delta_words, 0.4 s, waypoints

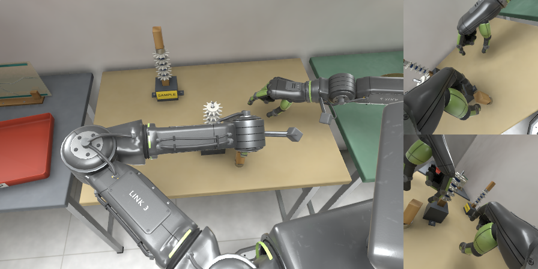R 165 654 552, -48 87 13, -83 -50 25, 37, tips 15 11 125, 15 83 125, 7 44 74, -9 40 66, -21 39 60. L 99 655 422, 0 100 -1, -3 -1 -100, 24, tips 15 -19 125, 15 -74 126, 6 -43 74, -10 -40 67, -22 -39 60. Base. Camera 767, -2 82 57, 100 2 0

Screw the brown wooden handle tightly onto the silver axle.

R right 0 open 1t500500500i500500500m500500500r500500499l500500500 L down 36 away 3 tipaway 1 cw 2 close 1t500500500i500500500m500500500r499500500l500500500 B500500500
